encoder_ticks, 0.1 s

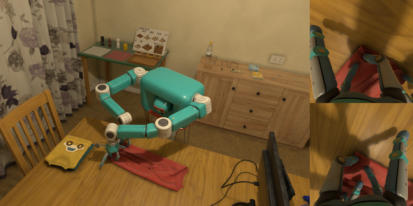R joints 83 29 -78 95 82 -85 -10, 430 -42 15, 0 -1 -100, -5 100 -1, 24, tips 0 -19 123, 92 0 112, 0 19 123, -96 0 109. L joints 89 8 -73 44 -98 85 -34, 558 -6 18, 1 1 -100, 6 -100 -1, 19, tips 0 15 124, 96 0 108, 0 -18 123, -97 0 108. Torso joints 325. Base. Camera 1129 714 1056, -66 -50 -56, -64 76 7
2998,2377,1164,3133,2980,1086,1935,24,0,-19,123,92,0,112,0,19,123,-96,0,109,3057,2138,1220,2547,938,3014,1665,19,0,15,124,96,0,108,0,-18,123,-97,0,108,325,0,0,2048

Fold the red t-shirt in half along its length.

2996,2372,1162,3129,2978,1087,1935,17,0,-15,123,96,0,109,0,15,123,-96,0,108,3055,2143,1220,2555,938,3014,1667,10,0,9,124,96,0,108,0,-13,123,-97,0,108,325,0,0,2048
